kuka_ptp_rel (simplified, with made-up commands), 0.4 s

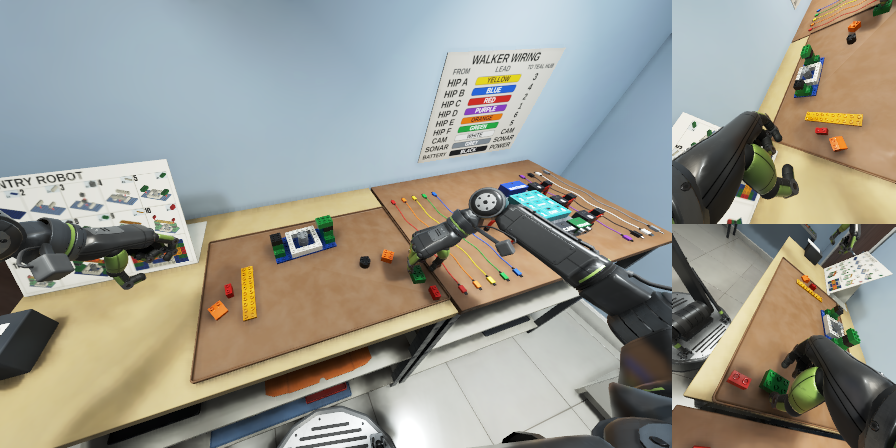R joints 46 60 -45 95 104 -81 -66, 429 -279 52, 0 0 -100, 0 100 0, 26, tips 15 18 124, 15 75 125, 7 43 74, -10 40 66, -21 39 60. L joints 65 86 -58 119 92 -60 -1, 415 322 165, 0 0 -100, -83 55 0, 23, tips 16 -20 107, 17 -74 108, 6 -43 75, -10 -40 66, -21 -39 59. Torso joints 394. Base. Camera 104 -9 548, 72 -9 -68, -12 -99 0

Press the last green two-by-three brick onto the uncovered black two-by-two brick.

R: PTP_REL {A1 -2.11, A2 -1.07, A3 -0.45, A4 -1.57, A5 -0.84, A6 1.96, A7 -2.14}
R: GRIP(21.8)
R: SET_thumb({thumb_x 0.9, thumb_y 5.2, thumb_z 0.0})
R: SET_index({index_x 0.0, index_y -5.1, index_z 0.0})
L: GRIP(23.7)
